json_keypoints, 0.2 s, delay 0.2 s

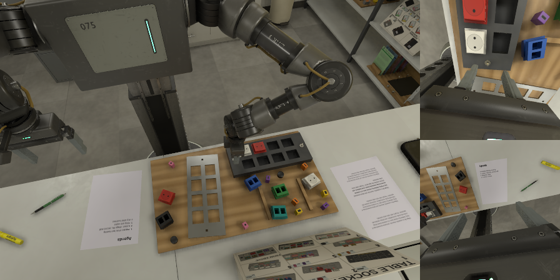R 368 -202 428, 0 0 -100, 0 -100 0, 110. L 290 287 96, 0 0 -100, 99 -15 0, 54. Base. Camera 745 130 935, -54 7 -84, 20 98 -4
{"right": {"points": [367.7, -201.7, 548.2, 367.6, -136.8, 428.1, 367.6, -266.8, 428.2]}, "left": {"points": [290.2, 287.7, 215.8, 326.9, 281.7, 95.8, 253.9, 292.9, 95.7]}, "base": [0.0, 0.0, 0.000]}

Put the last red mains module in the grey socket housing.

{"right": {"points": [366.8, -201.9, 548.4, 366.8, -136.9, 428.4, 366.8, -266.9, 428.4]}, "left": {"points": [323.8, 176.4, 215.5, 359.1, 164.8, 95.5, 288.7, 187.2, 95.4]}, "base": [-0.1, 0.0, 0.001]}
